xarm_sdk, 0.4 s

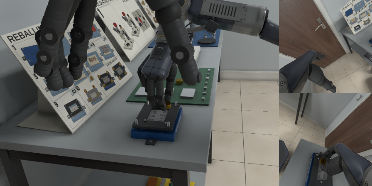R 420 -82 81, 0 0 -100, 31 95 0, 15, tips 15 31 124, 23 63 126, 6 59 124, -10 43 56, -22 42 51. L 362 290 302, 0 0 -100, -100 0 0, 96, tips 15 12 123, 21 -106 124, 4 -106 125, -13 -107 122, -28 -104 102. Base. Camera 272 521 390, 30 -86 -41, -95 -29 -9
right.set_servo_cartesian([420.4, -82.2, 80.9, -179.8, 0.2, 162.1])
right.set_gripper_position(131)
right.move_thumb(14.6, 31.0, 124.0)
right.move_index(23.3, 62.8, 125.5)
right.move_middle(6.2, 58.8, 124.2)
right.move_ring(-9.8, 42.6, 55.7)
right.move_little(-22.0, 41.8, 50.8)
left.set_servo_cartesian([362.4, 289.7, 302.4, 179.8, 0.1, -90.0])
left.set_gripper_position(850)
left.move_thumb(15.0, 12.0, 123.1)
left.move_index(21.1, -105.7, 124.2)
left.move_middle(4.0, -106.2, 125.3)
left.move_ring(-12.5, -106.9, 121.5)
left.move_little(-28.1, -104.4, 102.2)
base.move(0.0, 0.0, 0.0)

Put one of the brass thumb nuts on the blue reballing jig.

right.set_servo_cartesian([405.3, -46.3, 70.0, -179.7, -0.2, 169.9])
right.set_gripper_position(3)
right.move_thumb(17.0, 47.2, 119.2)
right.move_index(21.7, 52.2, 122.2)
right.move_middle(6.1, 54.7, 122.5)
right.move_ring(-10.0, 42.0, 55.8)
right.move_little(-21.7, 41.8, 50.9)
left.set_servo_cartesian([362.3, 289.8, 302.4, 179.9, 0.1, -90.0])
base.move(0.0, 0.1, 0.0)
